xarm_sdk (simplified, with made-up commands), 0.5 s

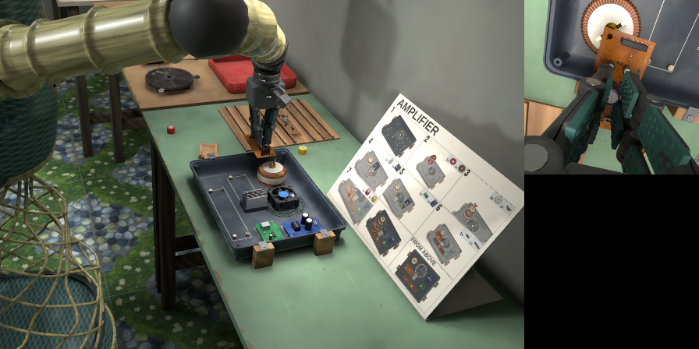R 677 -83 111, 0 1 -100, -99 -15 0, 11. Base. Camera 365 -1292 822, 22 80 -55, 98 -21 8
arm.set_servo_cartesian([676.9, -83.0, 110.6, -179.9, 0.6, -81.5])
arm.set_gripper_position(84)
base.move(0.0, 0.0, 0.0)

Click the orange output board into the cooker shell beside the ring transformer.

arm.set_servo_cartesian([626.1, -163.4, 69.8, -180.5, 0.8, -80.8])
arm.set_gripper_position(59)
